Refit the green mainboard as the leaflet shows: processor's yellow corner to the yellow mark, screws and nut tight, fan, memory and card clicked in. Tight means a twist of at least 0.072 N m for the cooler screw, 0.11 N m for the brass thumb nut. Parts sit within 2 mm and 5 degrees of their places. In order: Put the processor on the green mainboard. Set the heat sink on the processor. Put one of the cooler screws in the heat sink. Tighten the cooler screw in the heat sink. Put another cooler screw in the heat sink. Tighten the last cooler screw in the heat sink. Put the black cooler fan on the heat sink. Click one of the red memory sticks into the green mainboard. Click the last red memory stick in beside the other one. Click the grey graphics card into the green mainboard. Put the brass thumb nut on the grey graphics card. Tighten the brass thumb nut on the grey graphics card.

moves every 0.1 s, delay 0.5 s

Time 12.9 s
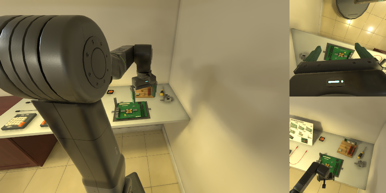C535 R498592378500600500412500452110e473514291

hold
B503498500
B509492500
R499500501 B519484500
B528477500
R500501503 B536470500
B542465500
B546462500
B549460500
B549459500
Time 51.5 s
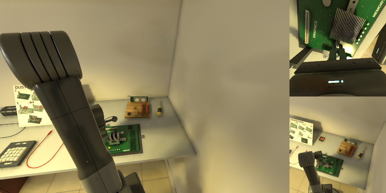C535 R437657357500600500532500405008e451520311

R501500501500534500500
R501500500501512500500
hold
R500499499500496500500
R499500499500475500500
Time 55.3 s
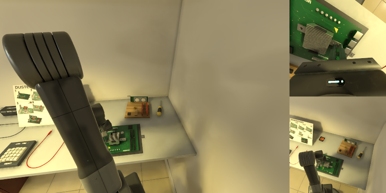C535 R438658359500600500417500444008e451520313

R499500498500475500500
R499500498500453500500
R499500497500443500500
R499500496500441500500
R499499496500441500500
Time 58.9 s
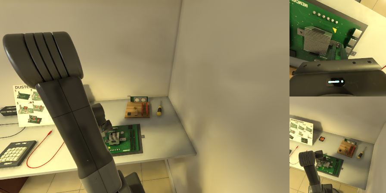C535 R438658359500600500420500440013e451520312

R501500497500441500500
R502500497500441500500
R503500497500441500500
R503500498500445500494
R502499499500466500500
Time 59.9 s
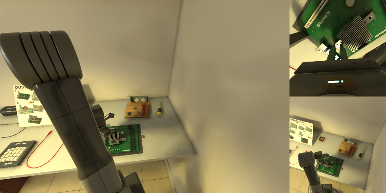C535 R438658357500600500593500464013e452520311

hold
R499500500500525500500
R498500501500550500500
R498500502500558500500
R498500502500559501500
R499500503500559501500
R499500503500559500500
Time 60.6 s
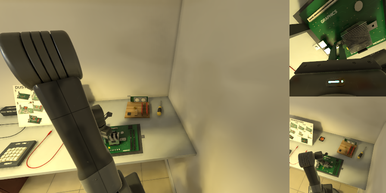C535 R438658357500600500593500464008e452520311

R500500503500559500500
R501500503500559500500
R502500503500559500500
R502500502500555500505
R501499501501535500500
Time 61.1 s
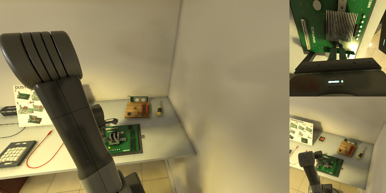C535 R437658358500600500510500401008e451520312

hold
R500499500
hold
hold
R500500499500496500500
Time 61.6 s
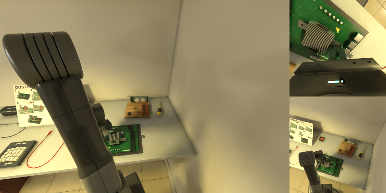C535 R438658359500600500419500442008e451520313

R500500498500475500500
R499500497500453500500
R498500497500443500500
R499500497500441500500
R500500497500441500500
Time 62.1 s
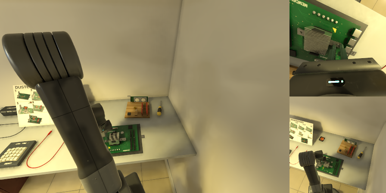C535 R438657359500600500417500444013e451520312

R501500496500441500500
R501500496500441500500
R502500497500441500500
R503500498500441500500
R503500498500445500494
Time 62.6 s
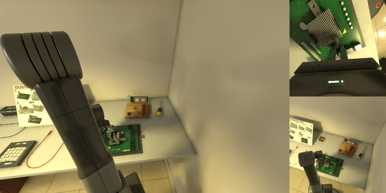C535 R437658358500600500493500400013e451520312

R502500499500466500500
R501500499500488500500
hold
hold
hold
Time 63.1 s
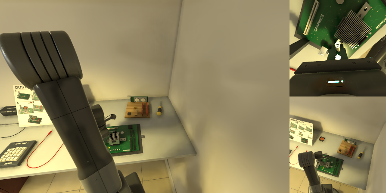C534 R438658357500600500586500449013e452520311

R500500500500504500500
R499500501500525500497
R498500501501547500500
R498500502501557500500
R499499502500559500500
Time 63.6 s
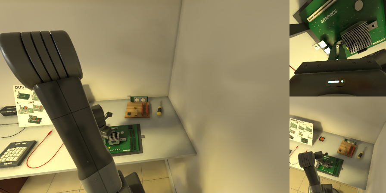C535 R438658356500600500595500468008e452520311

R499499503500559500500
R500499503500559500500
R501499503500559500500
R501499503500559500500
R502499503500559500500
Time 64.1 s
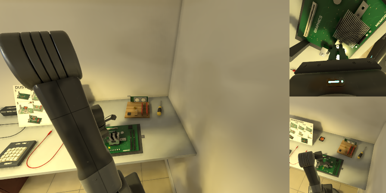C535 R437658357500600500552500415008e451520311

R502499502500555500505
R502499501500535500500
hold
hold
R500500499500496500500
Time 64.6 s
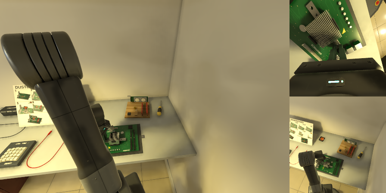C535 R437658359500600500446500416008e451520312

R499500498500475500500
R499500497500453500500
R499500497500443500500
R499500497500441500500
R499500497500441500500
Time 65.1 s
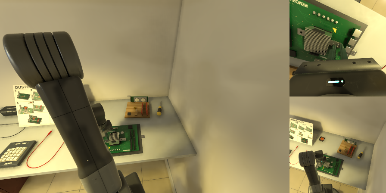C535 R438657359500600500417500445013e451520313

R500500496500441500500
R501500496500441500500
R502500497500441500500
R502499497500441500500
R503500497500445500494
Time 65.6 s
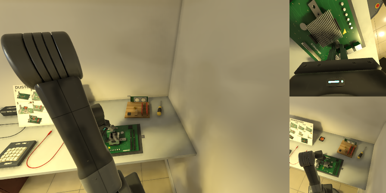C535 R437658358500600500493500400013e451520312

R502500498500465500500
hold
hold
hold
hold
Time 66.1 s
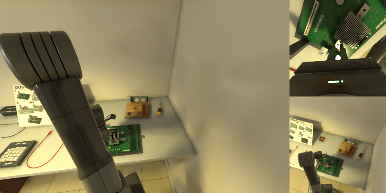C535 R438658357500600500586500449013e452520311

R500500500500500500497
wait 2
R499500501500525501500
R498500502500549501500
R498500502500558500500
R499500503500560500500
R499500503500560500500
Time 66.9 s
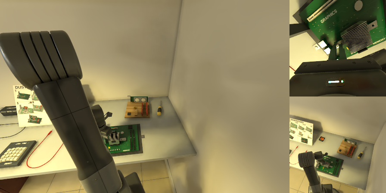C535 R438658356501600500595500468008e451520311

R500499503500559500500
R501499503500559500500
R502499503500559500500
R502499502500559500500
R503499502500555500505
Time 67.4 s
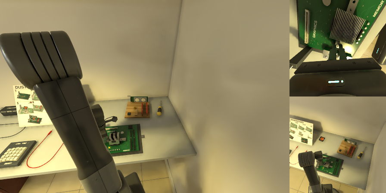C535 R437658358500600500531500405008e451520312

R502499501500534500500
R501500500500512500500
hold
hold
hold
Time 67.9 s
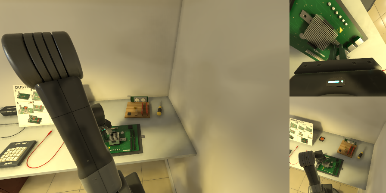C535 R438658359500600500429500429008e451520312

R500500499500496500500
R500500498500475500500
R499500498500453500500
R498500497500443500500
R498500497500441500500
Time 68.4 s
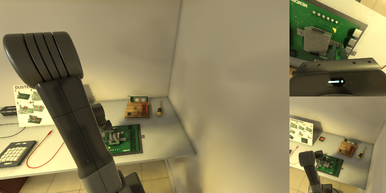C535 R438658359500600500416500445013e451520313

R499500497500441500500
R500500496500441500500
R501500496500441500500
R502500497500441500500
R503500498500441500500
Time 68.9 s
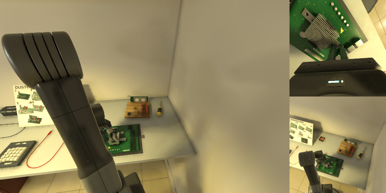C535 R437658358500600500471500404013e451520312

R503500498500445500494
R502500498500465500500
hold
hold
R500499500500504500500
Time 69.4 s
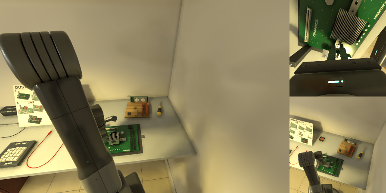C535 R438658357500600500573500432013e451520311

R499499500500525500500
R498499501500547501497
R498499502500557501500
R498499502500559500500
R499500503500559500500
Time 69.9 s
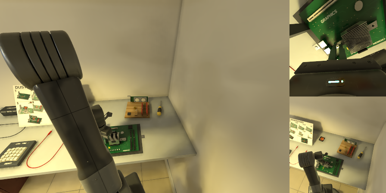C535 R438658356500600500594500467008e452520311

R500499503500559500500
R501499503500560500500
R501499503500560500500
R502499503500559500500
R502499502500555500505
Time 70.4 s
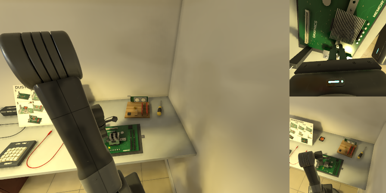C535 R437658357500600500532500405008e451520312

R502499501500534500500
R501499500500512500500
hold
R500500499500496500500
R499500499500475500500
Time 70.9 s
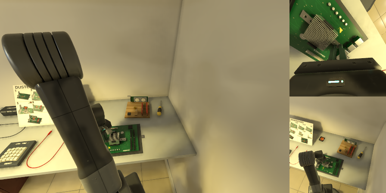C535 R438658359500600500429500430008e451520313

R498500498500453500500
R498500497500443500500
R499500496500441500500
R500500496500440500500
R501499496500441500500
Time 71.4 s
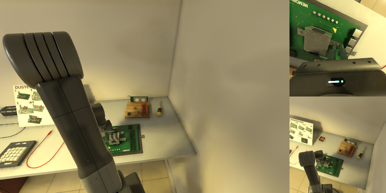C535 R438657359500600500420500440013e451520313

R501499496500441500500
R502500497500441500500
R503500498500441500500
R503500498500445500494
R502500498500466500500
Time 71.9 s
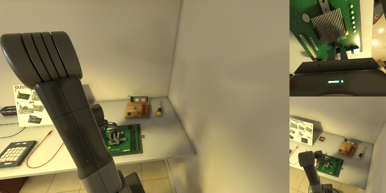C535 R437658358500600500516500401013e451520312

R501500499500488500500
hold
hold
R500500499500500500497
hold
